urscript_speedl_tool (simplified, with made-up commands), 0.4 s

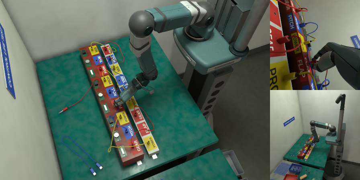R -94 1135 669, -62 78 -3, -47 -41 -78, 1, tips 11 37 124, 16 60 126, 7 45 63. Base. Camera 1226, 0 83 55, 100 0 0

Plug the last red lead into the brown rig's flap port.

speedl(in_tool([-0.003, 0.004, -0.002, 0.20, 0.38, 0.43]), a=5)
rq_move(255)
set_thumb([0.000, -0.002, 0.003])
set_index([-0.001, 0.002, 0.003])
set_middle([0.000, 0.000, 0.000])
set_base([0.000, 0.000, 0.000])
